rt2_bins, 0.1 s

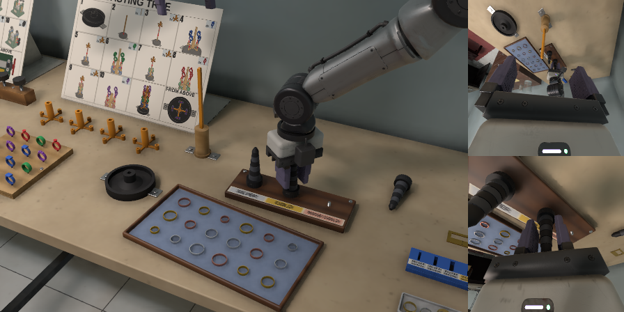R 122 -270 62, 0 0 -100, 69 -72 0, 31. L 279 13 319, -20 -18 -96, 67 -74 0, 94. Base. Camera -669 -430 670, 77 27 -57, 34 -94 0

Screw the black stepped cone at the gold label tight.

0 128 128 128 129 129 161 171 128 128 128 128 128 128 0 128 128 128
